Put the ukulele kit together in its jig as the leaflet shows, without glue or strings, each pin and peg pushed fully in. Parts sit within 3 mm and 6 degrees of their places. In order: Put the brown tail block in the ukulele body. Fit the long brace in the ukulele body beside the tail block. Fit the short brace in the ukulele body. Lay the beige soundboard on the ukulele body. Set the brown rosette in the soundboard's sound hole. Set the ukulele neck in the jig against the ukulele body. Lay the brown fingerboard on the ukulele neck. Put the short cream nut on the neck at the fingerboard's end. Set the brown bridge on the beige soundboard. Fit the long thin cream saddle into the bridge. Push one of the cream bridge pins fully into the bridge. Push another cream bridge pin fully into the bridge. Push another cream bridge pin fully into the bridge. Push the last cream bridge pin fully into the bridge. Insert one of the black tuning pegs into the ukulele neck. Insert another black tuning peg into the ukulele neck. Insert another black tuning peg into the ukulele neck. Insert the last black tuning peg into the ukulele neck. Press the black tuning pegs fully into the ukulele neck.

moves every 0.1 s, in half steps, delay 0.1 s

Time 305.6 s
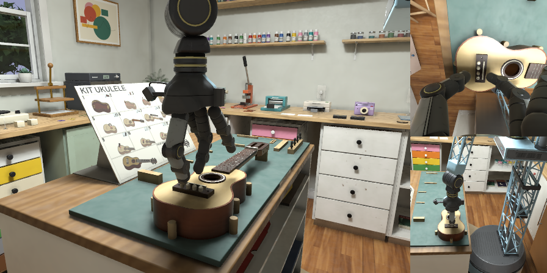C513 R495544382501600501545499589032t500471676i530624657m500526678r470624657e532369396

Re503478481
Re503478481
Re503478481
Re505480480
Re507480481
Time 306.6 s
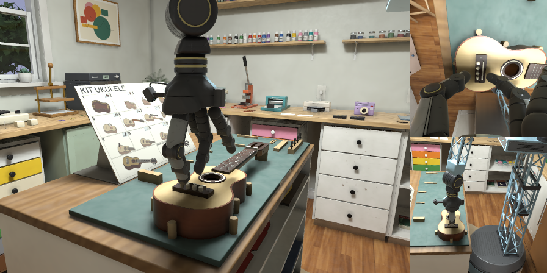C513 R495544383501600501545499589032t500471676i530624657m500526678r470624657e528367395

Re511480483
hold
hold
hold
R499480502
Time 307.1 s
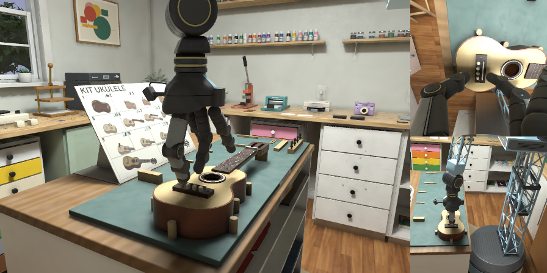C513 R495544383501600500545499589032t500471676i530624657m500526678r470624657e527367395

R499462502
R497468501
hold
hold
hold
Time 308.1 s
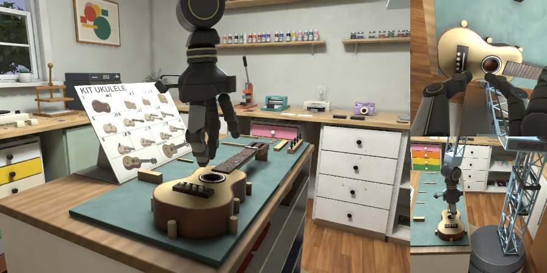C513 R504540396508600499529498596023t500475676i530624657m500522678r470624657e526361406

R573514609497460483500t500502500i500500499m500498500r500501500
R571514608500458482500t500502500i500499500m500497500r500499500
R571514608500460482500t500504499i500498502m500495499r500498502e498494548
R574514607503460481500t500501500i500505496m500500501r500501499e499496538
R573514609505460482500i500505496r500505496
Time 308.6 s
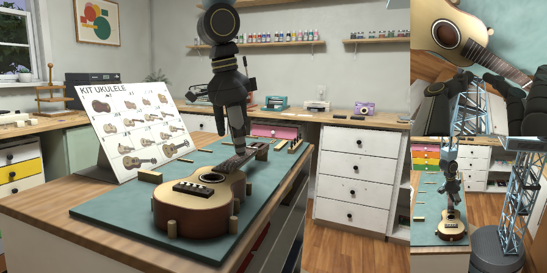C513 R524542424522598504492498600015t500479675i530620662m500517677r470621661e522362427

R572514606506460483500t500499501i500504496m500503501r500504496
R572512606506460483500r500502498
R573514604508460484500
R572514606510458485500
R573514604512458486500
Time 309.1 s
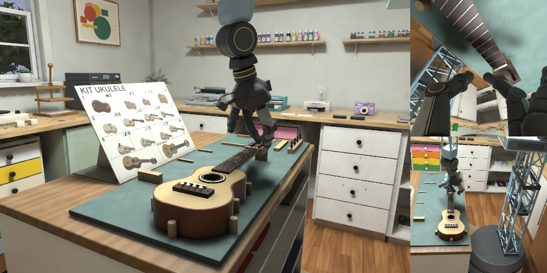C513 R543545452531593518457497590018t500478676i530624657m500520678r470625657e520366434

R573512604512460486500
R573514604513460488500
R572514606513460488500
R567514597513462491500
R561512587513464493500
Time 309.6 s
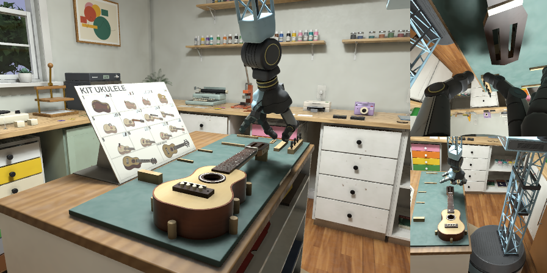C513 R562548479532587537428497569018t500478676i530625657m500520678r470625657e517379420

R557514583514466494500
R553516581513468496500e526646361
R544520572513474497500e526636399
R530526556508484497500e522608435
R516524535504492500500e519576449
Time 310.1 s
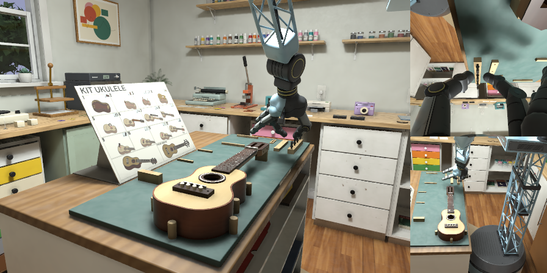C513 R576551499524582552412496548018t500478676i530625657m500520678r470625657e518409397

R503514515e516542463
R498510504502498501500e514522464
hold
R497504501
R503510504
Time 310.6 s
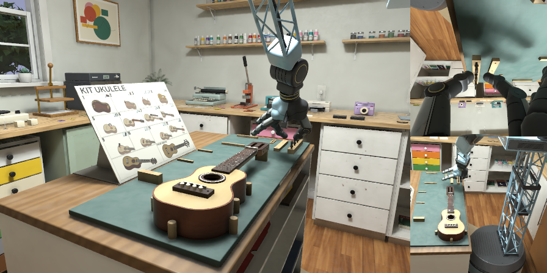C513 R577553502523581554411495545018t500478676i530625657m500520678r470625657e520418394

R506520510
R510530516502500501500
R511534519
R508526515
R503516508
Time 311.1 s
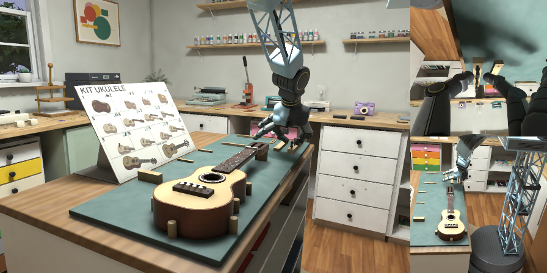C513 R579559506523581554411494545018t500478676i530625657m500520678r470625657e520425394

hold
hold
hold
R499502502
R502502501
hold
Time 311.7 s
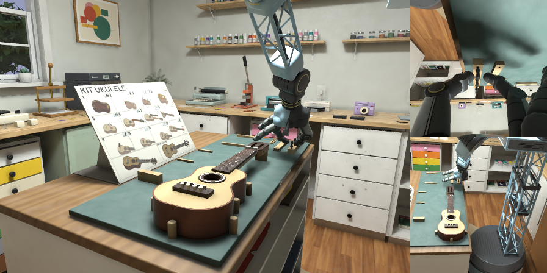C513 R580559506522581554411494545018t500478676i530625657m500520678r470625657e521427395

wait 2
Rt500502500m500498500
Rt500506500m500495500
hold
Rt500506500m500495500
Rt500506500m500495500
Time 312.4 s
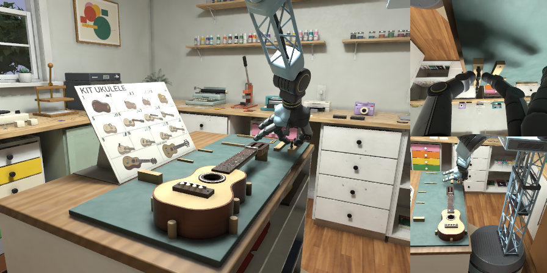C513 R580559506522581554411494545010t500482676i530625657m500516678r470625657e521428395

Rt500506500m500495500
Rt500501500m500499500
Rt500503498i500499501m500495497r500498502
Rt500505497i500494505m500490495r500493506
Rt500508496i500493506m500487494
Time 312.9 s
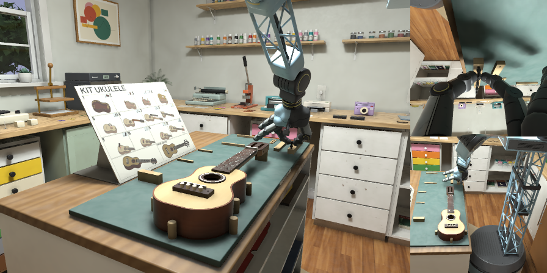C513 R580559506522581554411494545005t500486676i530624657m500514678r470624657e521428395

R497498501i500492506r500493506
R497476501499500502500i500492506m500489496r500492506
R493448501496496503500i500492506r500492506
R474432494483482507500i500492505r500492506e500440482
R453432487468466511500i500492505r500492505e496432504
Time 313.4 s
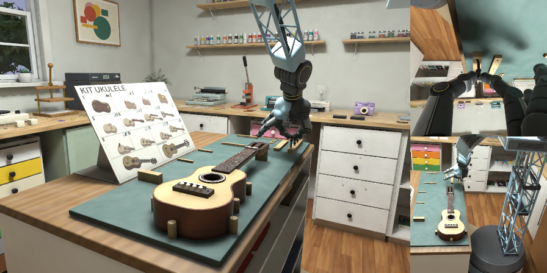C513 R579552506520582553410494543003t500486676i530612666m500513678r470612667e520423394

R437454482453454512500i500492505r500493505e485438537
R429476482447448511500i500492505r500496503
R424494482445448508500i500492505r500496502
R422498481445448503500i500491504r500501499e482442612
R426502483446452500500e487452601
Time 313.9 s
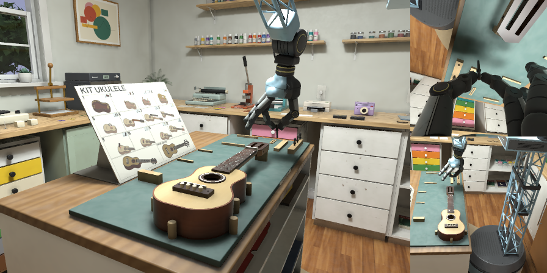C513 R562543499498598518400497505003t500486676i530601674m500513678r470603673e515405409

R429504484449454494500e492478572
R431504485451456491500e494488555
R432504484454456485500e497496546
R429504484454456484500e498504544
R421506483453452478500e498524535
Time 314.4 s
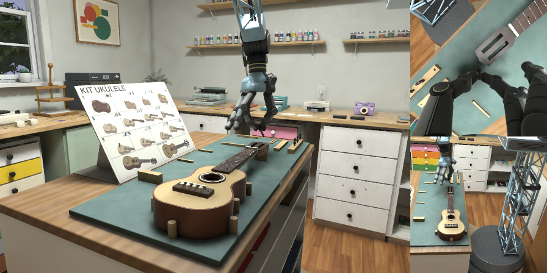C513 R545543493507597477406499466003t500486676i530595676m500513678r470602674e513401427

R420508482453450474500
R420508480457452469500
R427510481462454469500
R433514482467458468500
R437520482472462468500
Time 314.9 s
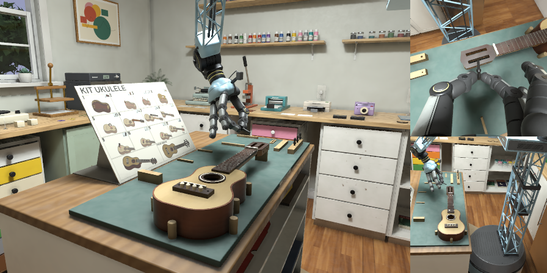C513 R528543487544578455429500430003t500486675i530595676m500513678r470602674e512413434

R442528482475464469500
R458552481480472477500
R478578482487480482500
R502578483494490490500
R519556485
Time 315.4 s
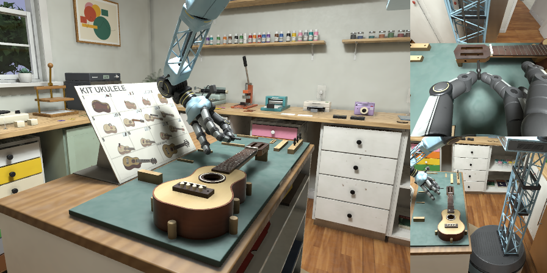C513 R519553482571558459449502414003t500486675i530595676m500513678r470602674e515436441

R517528488
R506514496
hold
hold
hold
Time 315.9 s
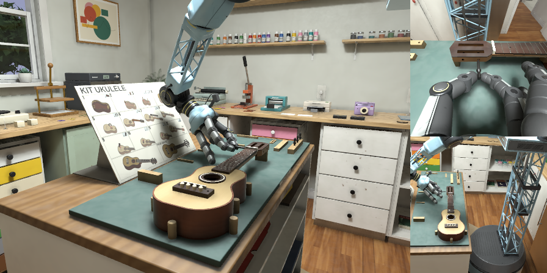C513 R522558480571558459449501414003t500486675i530595676m500513678r470602674e516441440

hold
R497504501498500499500t500505498i500499501m500491497
R501506498497498501500t500504499i500501500m500493498r500506496
R503508495497496501500t500502499i500504498m500495498r500508495
R503506495i500508496m500496498r500510493
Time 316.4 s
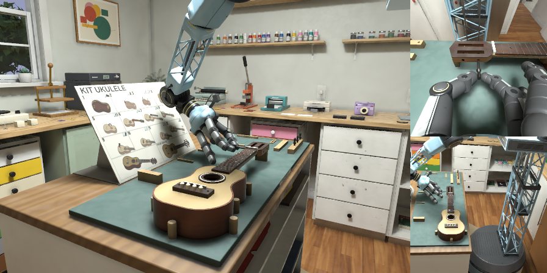C513 R522558480571557459450500413004t500486676i530596676m500513678r470603674e516441440

R501506498t500502499i500510495r500511492
Ri500511494m500497499r500509493
R499506502i500509495r500509493
Rt500502499i500508495r500510493
R497506501i500506496
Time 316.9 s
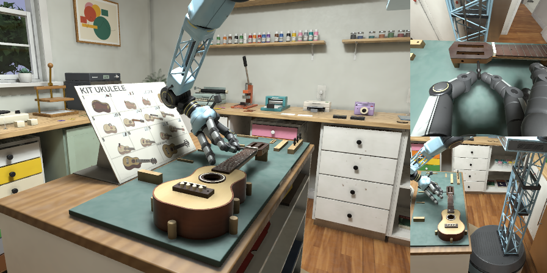C513 R523559479571557459451500413005t500486676i530609669m500514678r470610669e516441439

R497506501t500501500i500505497m500497499r500508494
Ri500504497r500506495
R499504502i500503498
R499504502
Ri500502499
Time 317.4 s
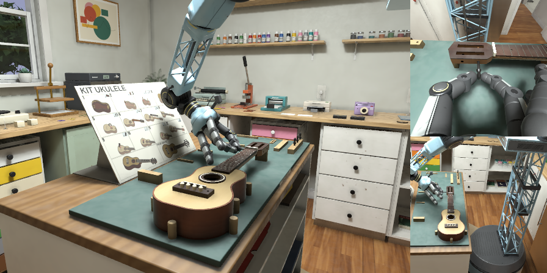C513 R524559479571557459451500413005t500485676i530616664m500514678r470617664e516441439

R497504501
Rr500504497
Ri500502498
hold
hold
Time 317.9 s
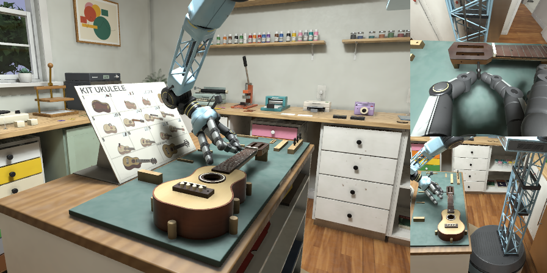C513 R524559479571557459451500413005t500485676i530618663m500514678r470620662e516441438

R496504503i500499500
hold
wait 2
R499506502
R504506500
R508504497
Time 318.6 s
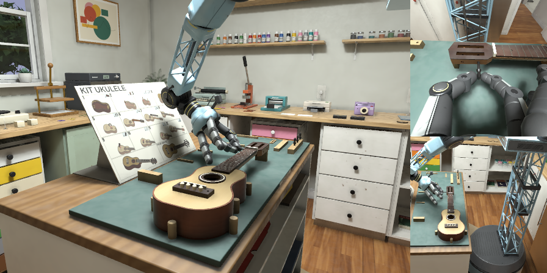C513 R524559479571557459451500413005t500485676i530617663m500514678r470620661e516441438

R506504496
R506504496
R506504496
R505504498
R504504497
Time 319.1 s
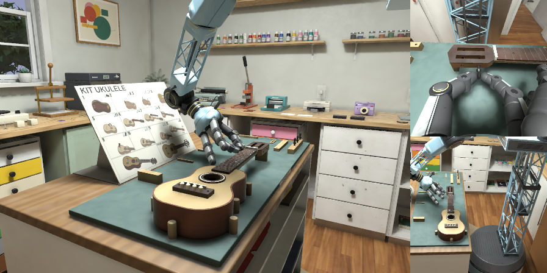C513 R527559478571557459451500413005t500485676i530617663m500514678r470620661e516440436

R503504499
R501504498
R500504500
R500504500
R502504501
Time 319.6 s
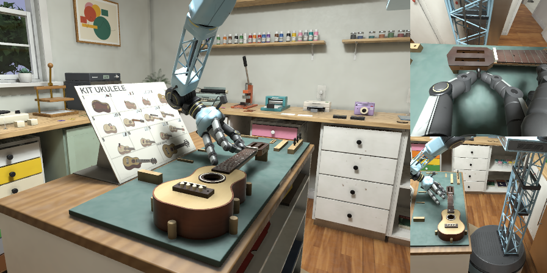C513 R528559477571557459451500413005t500485676i530617663m500514678r470620661e516440435

hold
hold
hold
Rm500498499
Rt500501500m500499500
Rt500499500m500501500
